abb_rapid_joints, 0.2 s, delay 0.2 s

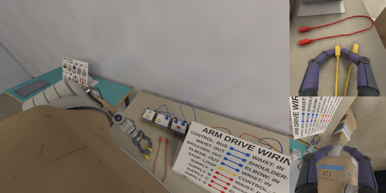R joints 143 47 -125 99 -84 58 -99, 315 -298 1280, -20 36 -91, -57 -80 -19, 28, tips 0 -23 146, 0 22 146. L joints 15 60 -78 99 -9 3 117, 232 217 835, 24 -67 -70, -94 -35 0, 15, tips 0 17 146, 0 -15 147. Torso joints 651. Base. Head 50 44. Camera 67 64 1526, 46 56 -69, 77 -64 0
T_ROB_R: MoveAbsJ [143.3,46.6,-125.0,99.3,-83.9,57.9,-99.5], vmax, fine, tool0;
T_ROB_R: g_MoveTo 28.5;
T_ROB_R: Set_thumb [0.0,-22.9,146.1];
T_ROB_R: Set_index [0.0,22.2,146.4];
T_ROB_L: MoveAbsJ [15.4,60.1,-77.9,99.2,-8.9,3.0,117.1], vmax, fine, tool0;
T_ROB_L: g_MoveTo 14.8;
T_ROB_L: Set_thumb [0.0,16.5,146.1];
T_ROB_L: Set_index [0.0,-14.8,146.6];
Set_torso [651.5];
Set_base [0.0,0.0,0.0];
Set_head [50.1,43.5];

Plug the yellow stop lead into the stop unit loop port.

T_ROB_R: MoveAbsJ [143.2,46.5,-125.1,99.1,-83.9,58.0,-99.6], vmax, fine, tool0;
T_ROB_R: g_MoveTo 28.3;
T_ROB_R: Set_thumb [0.0,-22.8,146.1];
T_ROB_L: MoveAbsJ [15.4,59.9,-77.9,98.9,-8.8,2.8,117.1], vmax, fine, tool0;
T_ROB_L: g_MoveTo 0.0;
T_ROB_L: Set_thumb [0.0,-4.5,137.0];
T_ROB_L: Set_index [0.0,15.5,131.5];
Set_head [49.9,43.5];
